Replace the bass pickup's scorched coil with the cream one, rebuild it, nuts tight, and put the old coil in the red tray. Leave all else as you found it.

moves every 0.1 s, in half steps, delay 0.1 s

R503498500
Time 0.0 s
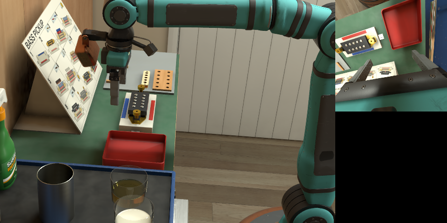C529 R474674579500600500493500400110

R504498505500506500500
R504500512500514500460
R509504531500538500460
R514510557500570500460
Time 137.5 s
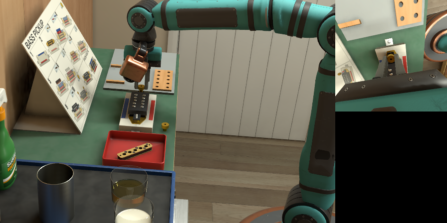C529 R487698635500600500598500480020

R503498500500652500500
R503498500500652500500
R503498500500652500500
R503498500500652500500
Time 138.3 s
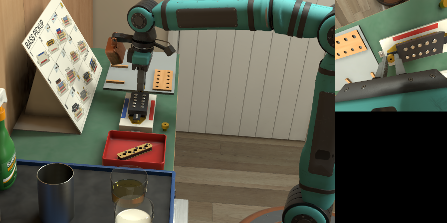C529 R487698635500600500480500402020

R503498500500628500500
R502498499500604500500
R502498499500586500500
R502498499500578500500
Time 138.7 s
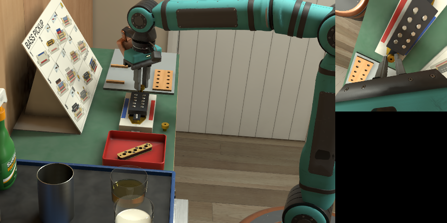C529 R487698635500600500422500437020

R502498499500576500500
R502498499500576500500
R503498500500576500500
R502498499500576500500
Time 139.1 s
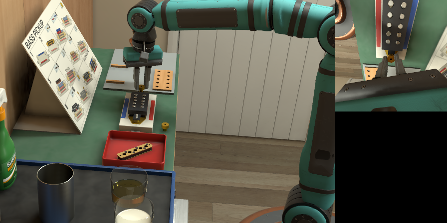C529 R487698635500600500403500475020

R502498499500574500500
R502498499500574500500
R502498499500574500500
R502498499500576500500
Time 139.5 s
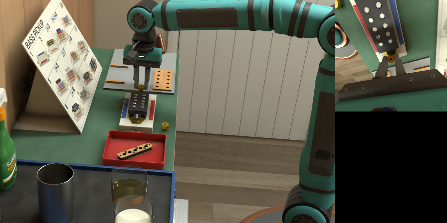C529 R487698635500600500402500521020

R502498499500576500500
R502498499500574500500
R502498499500560500500
R502498499500500500500
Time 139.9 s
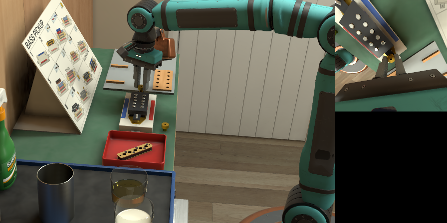C529 R487698635500600500417500556020

hold
hold
hold
hold
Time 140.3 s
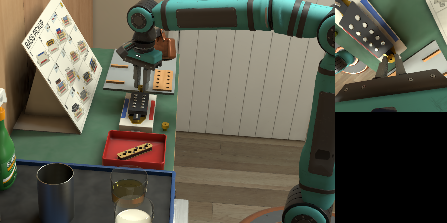C529 R487698635500600500414500551020

R502498499500496500514
hold
hold
hold
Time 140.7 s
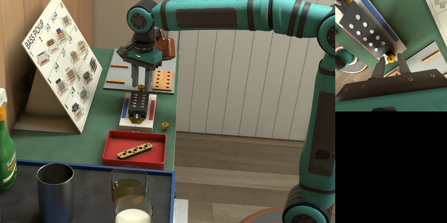C529 R487698635500600500413500549034

hold
R502490499
R502480499
R503470498501496502500
R507466492501490502500
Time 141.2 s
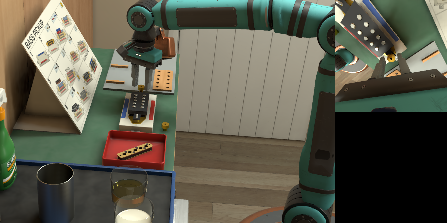C529 R487696635500600500413500549034

R513472480500470500500
R521484461500442500500
R530494444500412500500
R537500431500392500500
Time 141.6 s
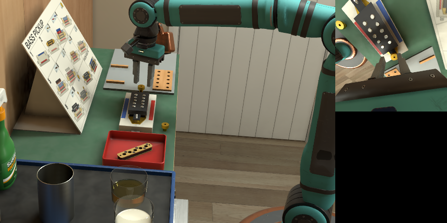C529 R489693631500600500405500531034

R540500424500380500500
R542502420500374500500
R542502420500372500500
R544504420500372500500
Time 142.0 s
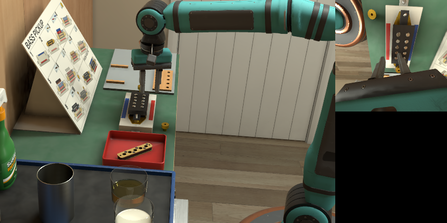C529 R495693619500600501406500467034

R543502421500374500500
R543504421500374500500
R541504423500374500500
R541508423499372498500
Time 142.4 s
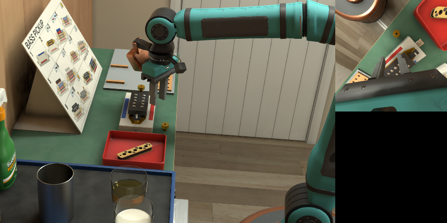C529 R501694607500600501449501414034

R535518435499380498500
R528532448499392498500
R518538468497418500500
R511534481497448500500
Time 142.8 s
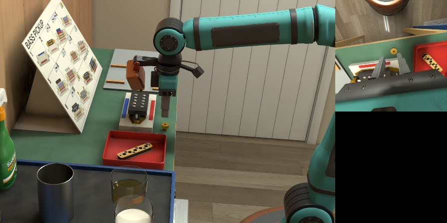C529 R506698597500600501512501401034

R505522494498474501500
hold
R503504500
hold
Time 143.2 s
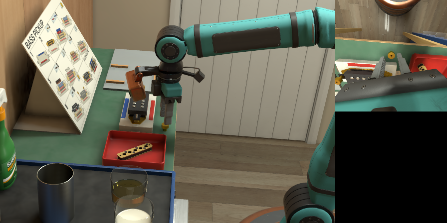C529 R507702595500600500528500404034

R502498499500500500500
R502498499
hold
R503502500
R503508500
R500518500
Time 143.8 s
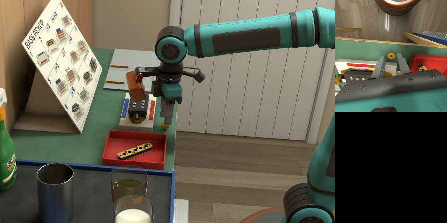C529 R507702595500600500528500404034

R500524500
R500522500
R502516499
R502508499
